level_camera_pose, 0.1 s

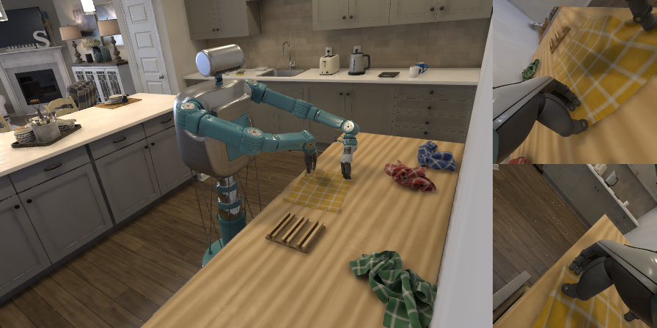R 247 738 1427, -2 100 -3, 46 4 89, 30, tips 15 24 124, 21 70 125, 4 69 125. L 412 739 1335, 15 99 -4, 46 -3 89, 30, tips 15 -24 124, 21 -69 125, 4 -69 125. Base. Camera 1616, -5 43 90, 99 11 0
R562684607498600497546504589030t500500500i500500500m500500500 L603685584515599496546497589030t500500500i500500500m500500500 B500500500

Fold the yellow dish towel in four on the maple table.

R562685607498600497546504589030 L603686584515599496546497589030t500499500
